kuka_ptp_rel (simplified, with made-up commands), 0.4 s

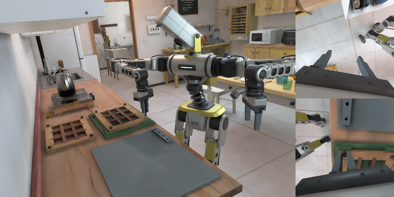R joints 96 45 -97 126 92 -85 -6, 343 -139 97, 0 1 -100, 100 -7 0, 14. L joints 80 102 -74 126 -85 94 -25, 280 416 132, 0 0 -100, -76 -65 0, 80. Torso joints 454. Base. Camera 1136 668 544, -68 -66 -32, -67 73 -10

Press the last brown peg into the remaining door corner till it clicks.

R: PTP_REL {A1 -0.07, A2 5.80, A3 -2.92, A4 3.88, A5 -2.38, A6 1.77, A7 -1.86}
R: GRIP(0.5)
L: PTP_REL {A1 0.12, A2 -0.01, A3 0.18, A4 0.03, A5 0.14, A6 0.24, A7 0.05}
SET_torso({t1 -1.1})
